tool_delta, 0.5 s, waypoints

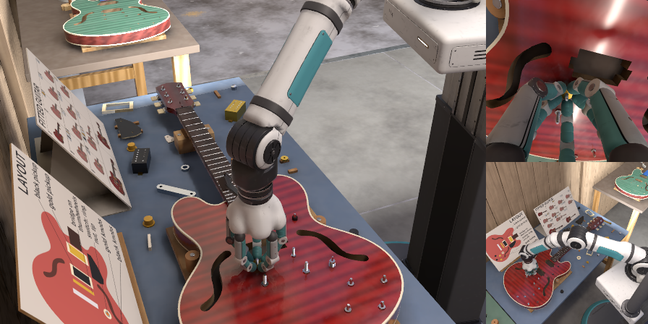R 4 721 739, 0 100 0, 94 0 -34, 15, tips 0 -15 147, 14 -5 147, 9 12 147, -9 13 147, -15 -5 147. Base. Camera 802, -2 56 83, 100 3 0

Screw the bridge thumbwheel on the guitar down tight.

R500500500500500603485t500505497i493503496m494493495r505492494l508502495
